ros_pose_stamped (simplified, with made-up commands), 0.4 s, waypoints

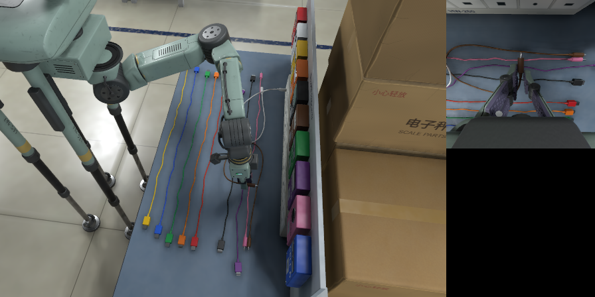R 693 -233 94, 13 0 -99, 1 -100 0, 11. Base. Camera 693 -717 975, -8 56 -82, 99 14 0
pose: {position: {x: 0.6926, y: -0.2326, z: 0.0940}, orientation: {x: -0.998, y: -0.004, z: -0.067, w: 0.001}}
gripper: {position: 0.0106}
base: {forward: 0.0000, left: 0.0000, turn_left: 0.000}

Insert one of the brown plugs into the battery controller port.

pose: {position: {x: 0.7568, y: -0.2565, z: 0.0682}, orientation: {x: -0.997, y: -0.004, z: -0.071, w: -0.002}}
gripper: {position: 0.0000}
base: {forward: -0.0003, left: -0.0002, turn_left: 0.000}
